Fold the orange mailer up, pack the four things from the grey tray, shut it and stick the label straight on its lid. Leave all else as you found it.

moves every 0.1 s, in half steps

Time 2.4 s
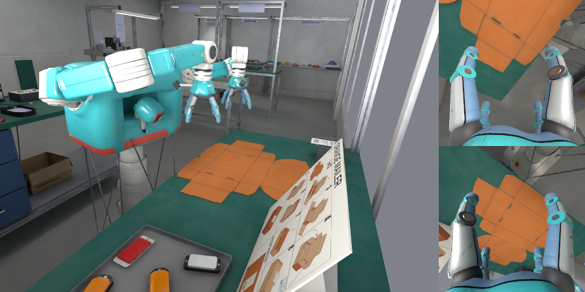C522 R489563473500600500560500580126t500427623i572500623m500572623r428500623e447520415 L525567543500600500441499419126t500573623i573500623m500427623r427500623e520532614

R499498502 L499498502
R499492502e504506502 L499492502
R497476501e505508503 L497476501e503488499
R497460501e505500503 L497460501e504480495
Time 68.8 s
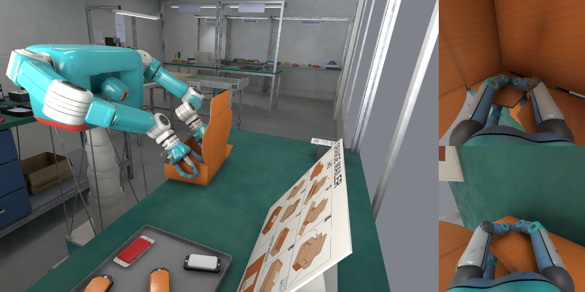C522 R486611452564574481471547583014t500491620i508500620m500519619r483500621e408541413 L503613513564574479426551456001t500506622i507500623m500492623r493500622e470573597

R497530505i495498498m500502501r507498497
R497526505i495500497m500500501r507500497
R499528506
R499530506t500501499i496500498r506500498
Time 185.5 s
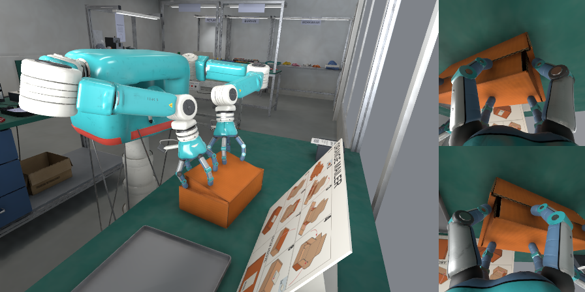C522 R490595419524597502579479558092t500449623i548500623m500555623r448500623e423525373 L513595454509597478517520596091t500551624i549500624m500446623r448500623e543532529

R483504503499510520500i502500500m500495500 L489502513518490509500t500501499i502500499m500503500e494498484
R486504506500510518500i504500500m500494500 L489502508516490508500m500504500
R488504507500512518500 L488504507514488509500m500502500
R489504508501514516500m500495501 L487504505514486509500i502500500
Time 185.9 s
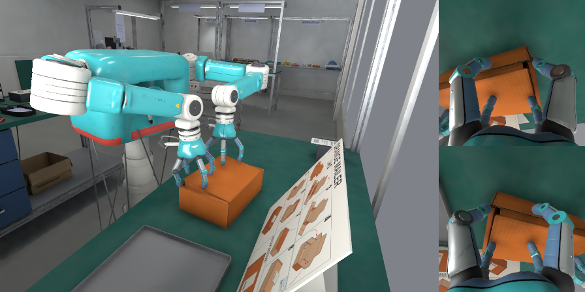C522 R488596420512599501584489552089t500449623i551500623m500551623r447500623e427524375 L511596456505599489508511599089t500551623i551500623m500449623r448500623e542532526

R493504510501514516500 L488504503514486509500m500499500
R491504509501514516500m500501500r502500500 L488504503514486509500
R493506510502514514500m500502500 L488504503512486508500
R493506510503512512500m500503500r503500500 L489506504512488508500
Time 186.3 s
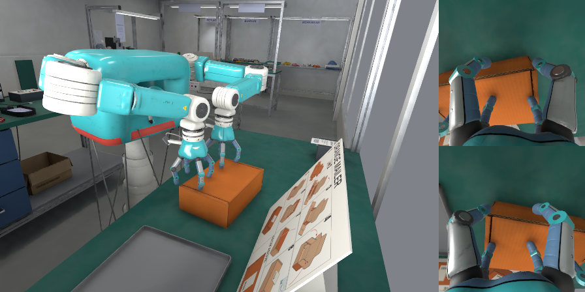C522 R486597422500600501591500542088t500449623i551500623m500550623r447500623e431525377 L508597457499600500496500600090t500551623i552500623m500448623r448500623e540533523

R495508506502508510500 L493508501508492506500
R496508503502504505500 L497508501503498504500
R497506501 L497506501501500503500r502500501
Rr503500501
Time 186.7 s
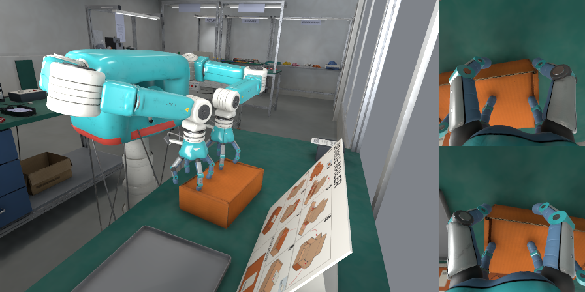C522 R486598423497600502592502539089t500449623i551500623m500551623r447500623e432526378 L507598457497600503493497600090t500551623i552500623m500448623r447500622e540534521

Rr504500501
Lr503500501
R498502499t500505500i495500500m500495500r507500501 L498502504
R497482496t500512500i488500500m500488500r513500500 L501486507r504500501
R500458491504500502500i488500500 L503466512
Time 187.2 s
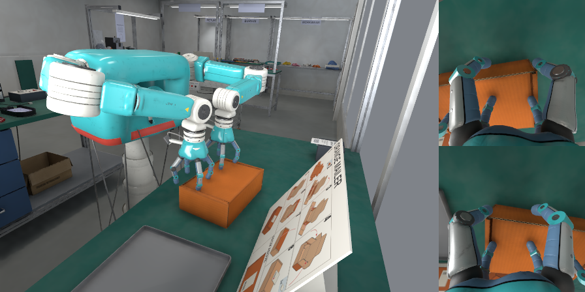C522 R485597422496600502592503539080t500454623i547500623m500547623r452500623e432526378 L507597458497600503494497600090t500551623i552500623m500448623r449500623e540534522

R514434480506498496500t500508500i488500500m500488500r512500500 L505444518r501500500
R531432468511496492500t500511500i488500500m500488500r512500500 L507430523498500499500r499500500
R561454456521494484500t500511500i488500500m500488500r512500500 L511422532495498497500r498500500
R588478447529492476500t500512500i488500500m500487500r512500500e494518495 L518420546492494494500
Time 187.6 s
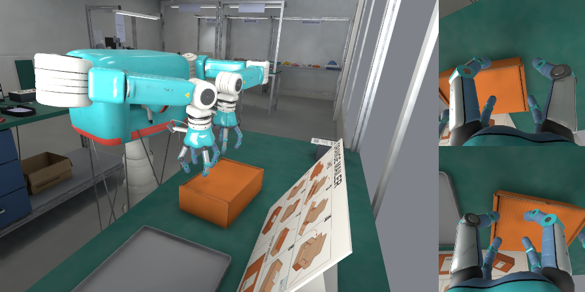C522 R493585416503599511591492542052t500467623i533500623m500533623r467500623e428522376 L509583463497600501493499600090t500551623i552500623m500448623r449500623e543526528

R598492443532492475500t500511500i489500500m500489500r512500500e505536503 L527434564485488486500
R599496446530492474500t500504499i493500498m500493498r506500499e519546511 L528452571482486482500
R593500449530492474500t500512495i482500492m500482492r518500493e531550519 L516476545488492488500
R587498453527492475500t500502500i496500499m500496499r504500499e543546530 L505492513
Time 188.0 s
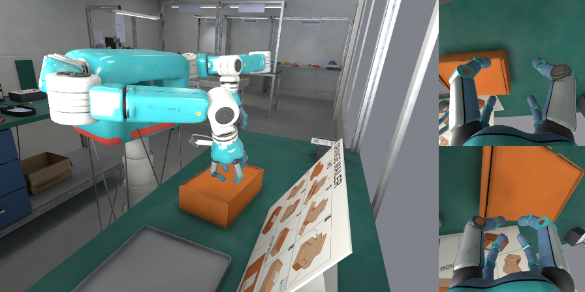C522 R512584405518593532585469542033t500476622i523500622m500523622r476500623e433531378 L514573474506599490486510598090t500551623i552500623m500448623r449500623e546519544

R558498466519494484500t500509497i488500495m500487495r513500495e533530529
R519500487506498492500t500496502i506500503m500506503r494500503e515508510
R500498500t500504498i494500498m500494498r507500498e499498497
Rt500496503i508500504m500508504r493500504e499500497
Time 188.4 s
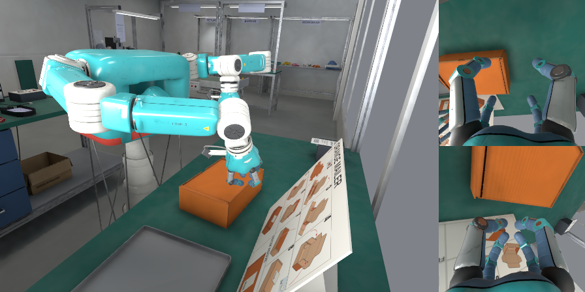C522 R523585400525586544580456541020t500481621i515500620m500515620r484500620e437535381 L515573475507599490486511598090t500551623i552500623m500448623r449500623e546519544

hold
hold
Rm500504501
Rr498500500 Lt500503501i505500500m500498501r495500500
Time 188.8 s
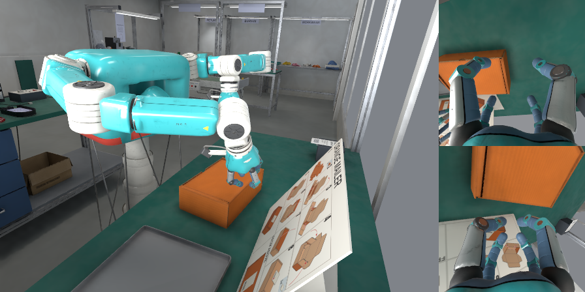C522 R523584400525587543580456541029t500479623i521500623m500521623r479500623e437535381 L515573475507599490486511598090t500551623i552500623m500448623r449500623e546519544

Lt500509502i518500499m500491502r481500498
Lt500514501i530500494m500485501r472500495
Lt500516499i534500489m500483499r464500488
Lt500510499i526500488m500488498r476500490
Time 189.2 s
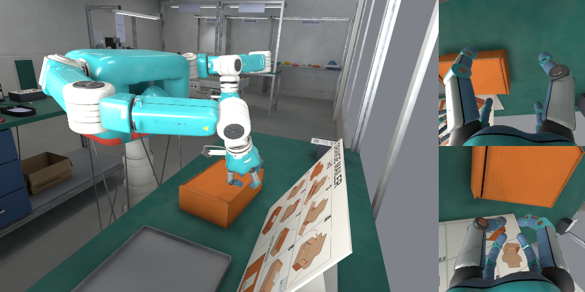C522 R523584400525587543580456541030t500478624i521500623m500522623r478500623e437535381 L515573475507599490486511598113t500563625i574500621m500437625r427500621e546519544

Lt500507499m500493499r486500491
Li508500494r492500493
Li505500496r494500495
L501496503t500498500m500503500
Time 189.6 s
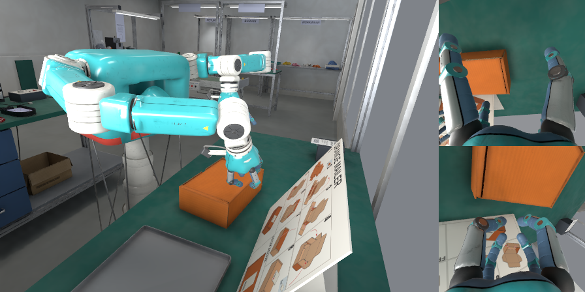C522 R523584400525587543580456541030t500478624i521500623m500522623r478500623e437535381 L515573475507599490486511598126t500572623i595500609m500427623r406500610e546519544

L535498524495496496500t500488500m500511500
L579500549491492491500t500488500m500511500
L600500564487492489500t500490499m500511499e501496614
L605500564487492489500t500493499m500510499e493496616
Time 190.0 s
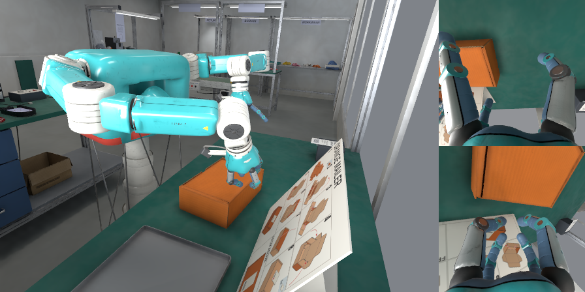C522 R523584400525587543580456541030t500478624i521500623m500522623r478500623e437535381 L527573481512598486483516597110t500561624i597500608m500438624r404500608e547519560

L603500563488492488500t500495500m500511500e484494608
L603500563488492488500t500495500m500512500
L603500563488490488500t500495500m500512500
L605500564486490487500t500493500m500512500
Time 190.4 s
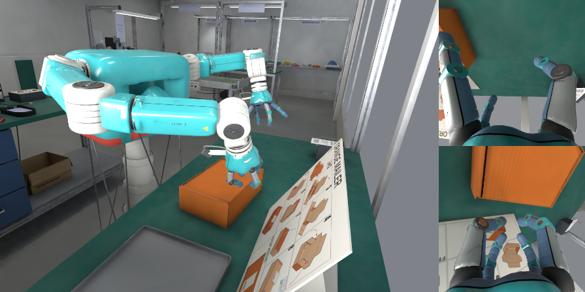C522 R523584400525587543580456541030t500478624i521500623m500522623r478500623e437535381 L550574495521595478479527594090t500554623i597500608m500451623r404500608e542518582

L603500563486492489500t500492500m500512500
L603498563487492489500t500492500m500512500
L603498563488490488500t500492500m500512500
L604500561488490488500t500492500m500512500
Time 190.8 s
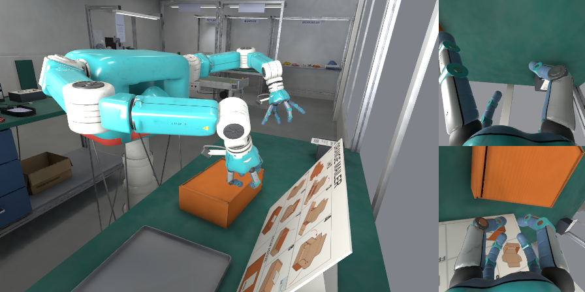C522 R523584400525587543580456541030t500478624i521500623m500522623r478500623e437535381 L577574511532590470475539589064t500544623i597500608m500466623r404500608e536517596

L604500561488492488500t500488500m500511500
L605498564488492488500t500488500m500505500e485496522
L605498564486492489500t500488500m500505500
L602500560487490489500t500493500m500502500
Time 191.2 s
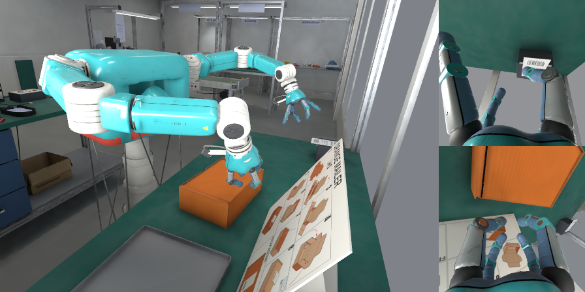C522 R523584400526587543580456541030t500478624i521500623m500522623r478500623e437535381 L600575525541583463473549583041t500530623i597500608m500475623r404500608e533518600

L567502541493494492500t500496498i499500501m500511496r502500502
L524498516t500495500i499500500m500501500r500500501
Lt500495498i499500501m500507497r501500501
Lt500501501i500500499m500496502r500500499
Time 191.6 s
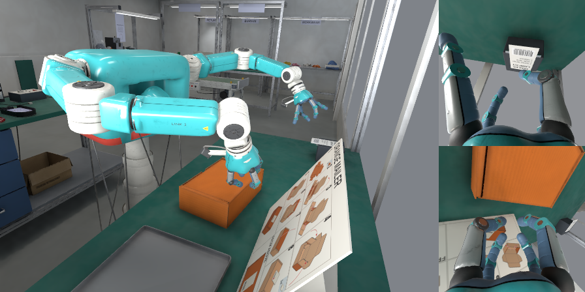C522 R523585400525587543580456541030t500478624i521500623m500522623r478500623e437535381 L609575530545581462473553580030t500524622i595500610m500481622r404500609e533519600

Lt500499501i502500498
hold
Li503500497r498500498
L498496499m500499500r498500498
L498496499r498500498
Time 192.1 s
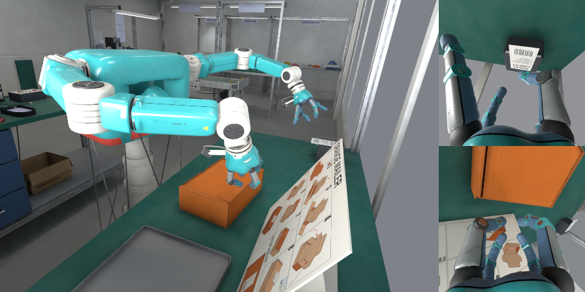C522 R523584400525587543580456541030t500478624i521500623m500522623r478500623e437535381 L609575530545581462473553580032t500523623i594500611m500478623r408500612e533519600

Lr498500498
L497496501r498500498
Lr498500498
L496506505493494497500
L490530511471482491500
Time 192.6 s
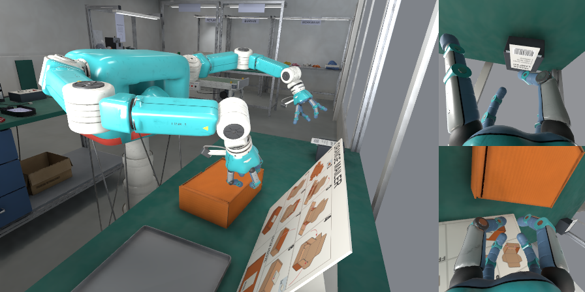C522 R523584400525587543580456541030t500478624i521500623m500522623r478500623e437535381 L609576530547579461472555579032t500523623i594500611m500477623r410500614e533519601

L484546515460474487500r496500497
L485540513463478489500
L486532506469482492500e483528525
L488530506470484492500r497500497e483544527
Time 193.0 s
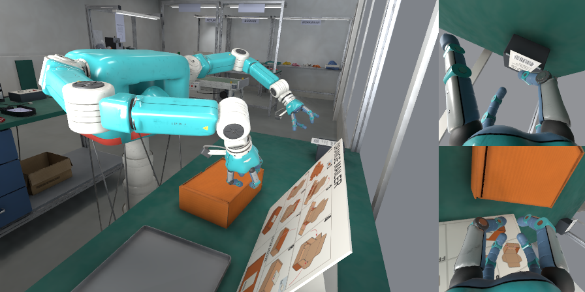C522 R523584400525587543580456541030t500478624i521500623m500522623r478500623e437535381 L607585532560563451467576556032t500523623i594500611m500477623r407500611e528523608

L488530507470484492500r497500497e482564529
Re502498501 L490530506470484492500r497500497e477582529
L491532509471482491500e470602526
L500534509469480490500e465618517
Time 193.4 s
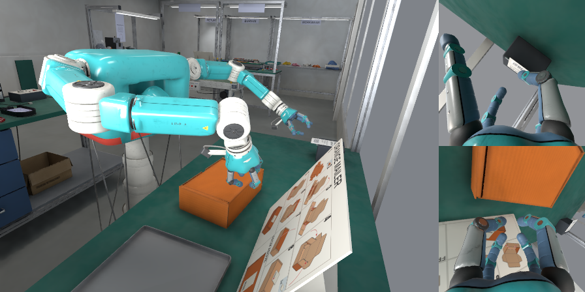C522 R523584400525587543580456541030t500478624i521500623m500522623r478500623e437535381 L604592533570547446466588533032t500523623i594500611m500477623r407500611e523540613

L521536503469480490500e466632497
L536538495476484491500e477622474
L538528490487490494500e499572466
L535512488e514526471
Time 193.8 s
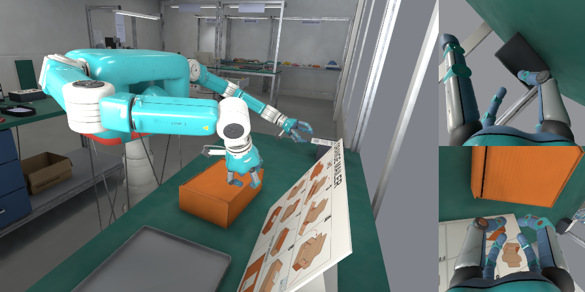C522 R523584400525587543580456541030t500478624i521500623m500522623r478500623e437535381 L611600532578534448469594514032t500523623i594500611m500477623r407500611e519562610

L526506488
L517502493
L508500497
hold
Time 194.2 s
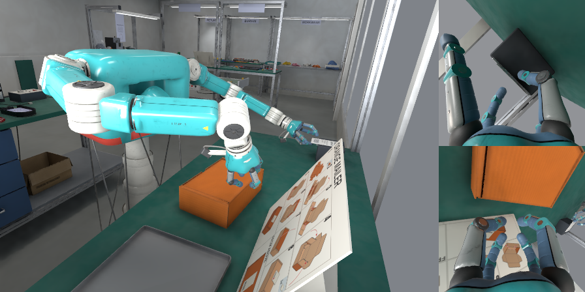C522 R523584400525587543580456541030t500478624i521500623m500522623r478500623e437535381 L615601530578534448469594514032t500523623i594500611m500477623r407500611e522564606

hold
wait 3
L498496504
hold
hold
